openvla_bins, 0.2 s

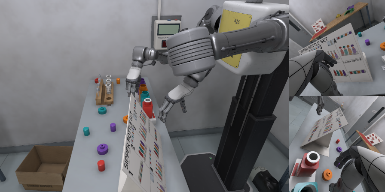R -55 -16 1066, -3 87 50, -38 45 -81, 51, tips 13 17 134, 26 85 135, 7 85 136, -11 43 71. L 127 77 830, 0 86 51, 89 -23 40, 104, tips 9 10 133, 25 -112 135, 6 -113 135, -11 -113 131. Base. Camera 696, 1 -86 -51

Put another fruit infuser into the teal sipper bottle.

95 119 151 128 128 127 126 128 128 128 128 128 128 128 128 128 128 128 128 128 128 128 128 128 128 255 128 128 128 128 128 128 128 128 128 128 128 128 128 128 128
